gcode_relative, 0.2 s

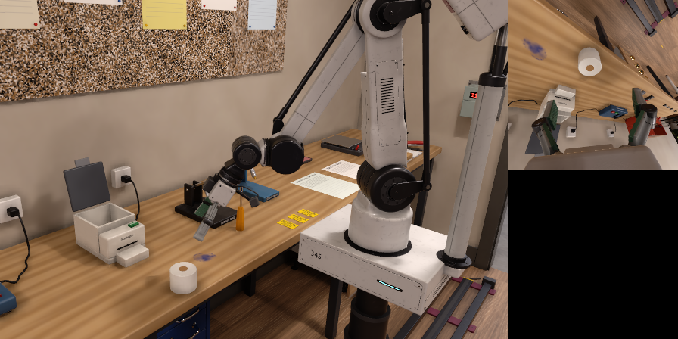R 402 -360 194, 36 -35 -86, 70 71 0, 126. Base. Camera 1157 442 751, -73 -59 -33, -64 77 4

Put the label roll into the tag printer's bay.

G91 G1 X0.2 Y-0.2 Z-16.7
